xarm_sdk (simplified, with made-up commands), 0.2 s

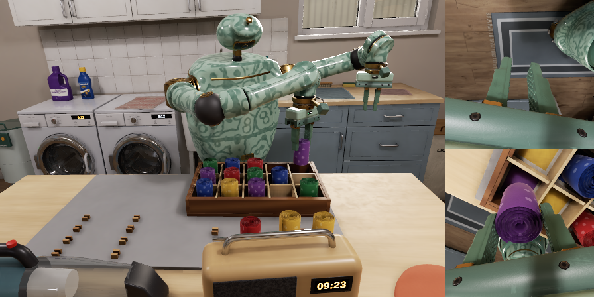R 469 15 147, 0 -1 -100, 22 -98 1, 48. L 433 341 212, 0 -1 -100, -69 -72 0, 20. Base. Camera 1190 -576 504, -85 38 -37, 42 91 -4
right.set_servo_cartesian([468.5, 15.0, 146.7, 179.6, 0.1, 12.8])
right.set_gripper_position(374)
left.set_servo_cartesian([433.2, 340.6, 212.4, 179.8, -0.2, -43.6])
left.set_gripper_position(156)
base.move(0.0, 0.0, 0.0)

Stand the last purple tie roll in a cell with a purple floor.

right.set_servo_cartesian([469.1, 15.4, 136.1, 179.7, -0.1, 12.8])
right.set_gripper_position(329)
left.set_servo_cartesian([433.1, 339.9, 212.8, 179.8, -0.2, -43.6])
